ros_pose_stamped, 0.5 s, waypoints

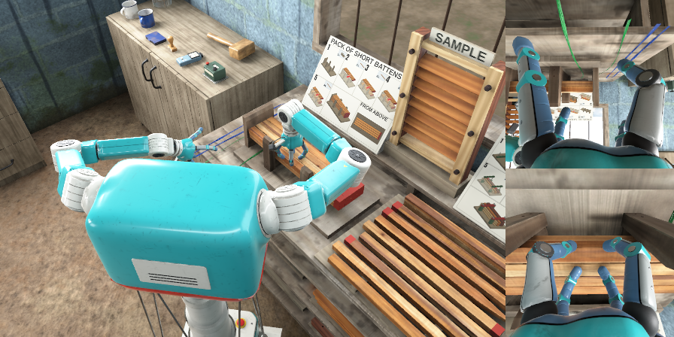R 511 -236 930, 4 -2 -100, 100 4 4, 48, tips 0 -33 122, 33 0 122, 0 28 124, -27 0 123. L 495 94 934, 56 -53 -64, 16 82 -54, 100, tips 0 57 123, 90 0 114, 0 -57 123, -90 0 114. Base. Camera -686 -356 2093, 69 16 -71, 16 -98 -6
right_pose: {position: {x: 0.5110, y: -0.2358, z: 0.9305}, orientation: {x: 0.693, y: 0.720, z: 0.008, w: 0.023}}
right_gripper: {position: 0.0476}
right_thumb: {thumb_x: 0.0000, thumb_y: -0.0335, thumb_z: 0.1223}
right_index: {index_x: 0.0334, index_y: 0.0000, index_z: 0.1223}
right_middle: {middle_x: 0.0000, middle_y: 0.0276, middle_z: 0.1235}
right_ring: {ring_x: -0.0271, ring_y: 0.0000, ring_z: 0.1227}
left_pose: {position: {x: 0.4953, y: 0.0944, z: 0.9336}, orientation: {x: -0.010, y: 0.904, z: -0.297, w: 0.306}}
left_gripper: {position: 0.1002}
left_thumb: {thumb_x: 0.0000, thumb_y: 0.0570, thumb_z: 0.1229}
left_index: {index_x: 0.0900, index_y: 0.0000, index_z: 0.1138}
left_middle: {middle_x: 0.0000, middle_y: -0.0566, middle_z: 0.1232}
left_ring: {ring_x: -0.0896, ring_y: 0.0000, ring_z: 0.1142}
base: {forward: 0.0000, left: 0.0000, turn_left: 0.000}

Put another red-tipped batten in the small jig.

right_pose: {position: {x: 0.4961, y: -0.2687, z: 0.9805}, orientation: {x: 0.694, y: 0.720, z: 0.004, w: 0.018}}
right_gripper: {position: 0.0561}
right_thumb: {thumb_x: 0.0000, thumb_y: -0.0342, thumb_z: 0.1233}
right_index: {index_x: 0.0340, index_y: 0.0000, index_z: 0.1223}
right_middle: {middle_x: 0.0000, middle_y: 0.0348, middle_z: 0.1229}
right_ring: {ring_x: -0.0344, ring_y: 0.0000, ring_z: 0.1229}
left_pose: {position: {x: 0.4960, y: 0.0942, z: 0.9336}, orientation: {x: -0.010, y: 0.905, z: -0.297, w: 0.306}}
left_gripper: {position: 0.0998}
left_thumb: {thumb_x: 0.0000, thumb_y: 0.0565, thumb_z: 0.1227}
left_index: {index_x: 0.0940, index_y: 0.0000, index_z: 0.1102}
left_middle: {middle_x: 0.0000, middle_y: -0.0563, middle_z: 0.1230}
left_ring: {ring_x: -0.0932, ring_y: 0.0000, ring_z: 0.1113}
base: {forward: 0.0000, left: -0.0001, turn_left: 0.000}
